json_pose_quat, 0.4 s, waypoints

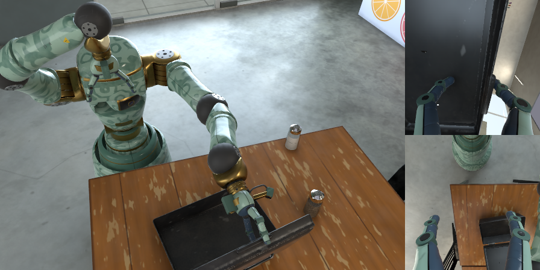R 358 -13 1036, 0 0 -100, 0 100 0, 83, tips 0 -50 96, 0 49 97. L 748 180 948, 96 5 -26, 26 3 96, 49, tips 0 31 97, 0 -29 97. Camera 979 -5 1509, -66 22 -72, 32 95 0
{"right": {"position": [0.358, -0.013, 1.036], "rotation": [0.001, 0.001, -1.000, 0.002], "gripper": 0.083, "thumb": [0.000, -0.050, 0.096], "index": [0.000, 0.049, 0.097]}, "left": {"position": [0.748, 0.180, 0.948], "rotation": [0.421, 0.543, 0.581, 0.437], "gripper": 0.049, "thumb": [0.000, 0.031, 0.097], "index": [0.000, -0.029, 0.097]}}

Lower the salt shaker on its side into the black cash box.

{"right": {"position": [0.357, -0.013, 1.036]}, "left": {"position": [0.719, 0.177, 0.971], "rotation": [0.424, 0.540, 0.579, 0.440], "gripper": 0.048, "thumb": [0.000, 0.029, 0.096]}}
